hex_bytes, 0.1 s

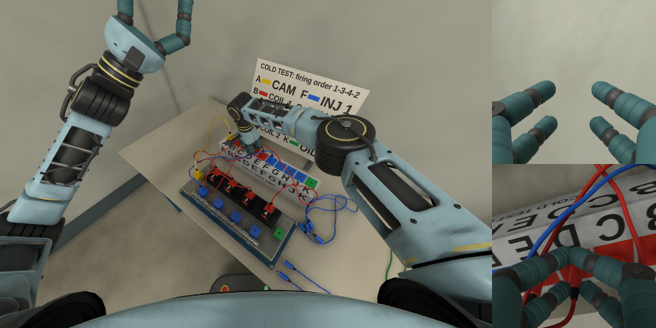R 22 507 473, 17 98 13, -61 0 79, 0, tips 19 -7 128, 19 2 127, -19 12 130, -19 -10 130. L -119 38 374, 65 -60 46, 60 78 17, 30, tips 19 23 131, 19 -24 131, -19 -24 131, -19 23 131. Base. Head -2 52. Camera 1459, 0 79 61, 100 0 0

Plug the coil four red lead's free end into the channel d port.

8077FF7F3800800800FFF80080080080080080080080080080080080080E7F97FD800800800B9E800800800800800800800800800800800800800800800800800
